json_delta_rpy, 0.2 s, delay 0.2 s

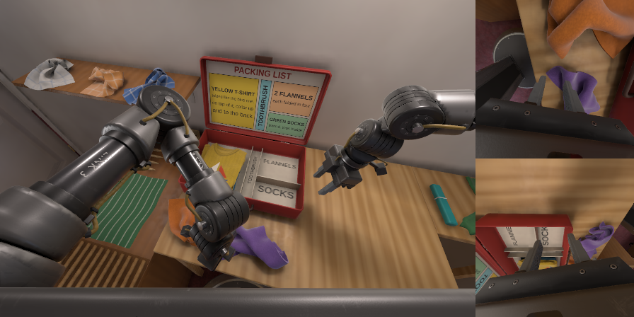R 426 -257 181, 2 26 -97, -100 0 -2, 50. L 256 48 58, 6 -4 -100, 84 -55 7, 35. Base. Head 0 52. Camera 125 0 687, 62 0 -79, 0 -100 0

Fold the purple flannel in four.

{"left": {"position": {"x": -1.0, "y": 0.4, "z": -8.0}}}
